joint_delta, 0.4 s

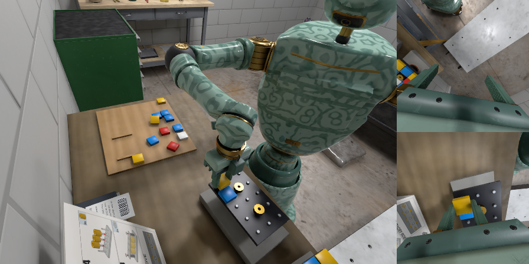R joints 107 40 -97 99 127 -104 33, 522 -194 140, 0 0 -100, -84 55 0, 37. L joints 103 58 -71 94 -145 145 159, 506 355 257, 0 0 -100, 0 100 0, 110. Torso joints 263. Base. Camera 882 -148 625, -70 -25 -67, -40 91 7

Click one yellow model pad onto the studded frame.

R478512498509472516491463 B500500500
